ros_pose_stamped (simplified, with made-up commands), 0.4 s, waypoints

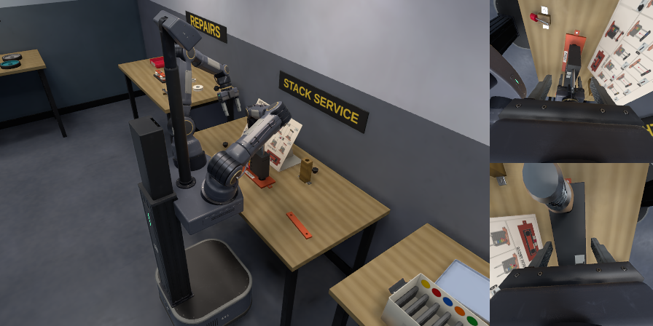R 439 123 885, -1 -11 -99, -100 0 0, 76. L 416 309 1046, 4 -43 -90, 100 9 0, 76. Base. Camera -462 -1135 1897, 45 68 -58, 83 -55 0
right_pose: {position: {x: 0.4386, y: 0.1227, z: 0.8854}, orientation: {x: 0.705, y: -0.707, z: 0.037, w: 0.041}}
right_gripper: {position: 0.0759}
left_pose: {position: {x: 0.4155, y: 0.3090, z: 1.0461}, orientation: {x: 0.656, y: 0.721, z: -0.148, w: 0.166}}
left_gripper: {position: 0.0759}
base: {forward: 0.0000, left: 0.0000, turn_left: 0.000}

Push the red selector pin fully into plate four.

right_pose: {position: {x: 0.4341, y: 0.1238, z: 0.9355}, orientation: {x: 0.705, y: -0.707, z: 0.037, w: 0.041}}
left_pose: {position: {x: 0.4155, y: 0.3091, z: 1.0464}, orientation: {x: 0.656, y: 0.721, z: -0.148, w: 0.166}}
base: {forward: -0.0001, left: 0.0000, turn_left: 0.000}
